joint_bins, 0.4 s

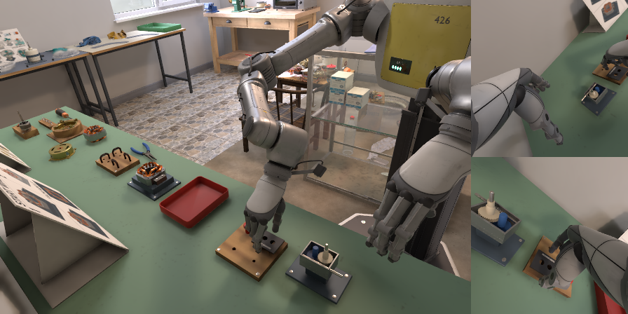R joints 67 26 -67 76 -138 60 -128, 692 48 38, 3 1 -100, 95 31 3, 39, tips 12 13 134, 16 88 135, 7 47 80, -11 44 71. L joints 34 29 -6 125 28 -115 31, 608 292 227, 0 0 -100, -100 0 0, 104, tips 9 10 133, 25 -112 135, 6 -113 135, -11 -113 131. Torso joints 741. Camera 985 457 587, -41 -74 -53, -84 53 -8

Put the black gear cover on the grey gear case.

125 126 130 126 126 128 126 95 128 128 128 128 128 128 128 128 128 128 128 128 128 128 128 128 128 128 128 255 128 128 128 128 128 128 128 128 128 128 128 128 127
